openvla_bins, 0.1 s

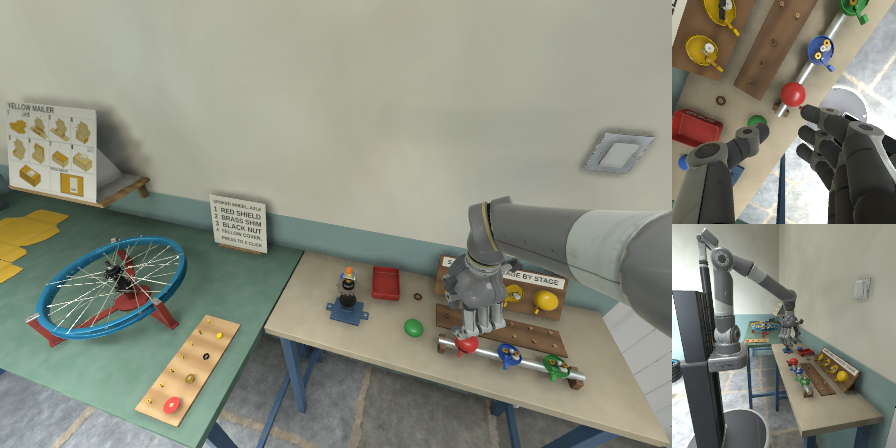R 298 212 636, 9 75 65, 22 62 -75, 39, tips 0 -32 175, 30 30 177, 0 30 178, -30 30 178. Base. Camera 734, 0 -78 -62

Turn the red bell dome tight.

130 127 127 128 129 127 65 128 128 128 128 128 128 128 128 128 128 128 128 128 128 128
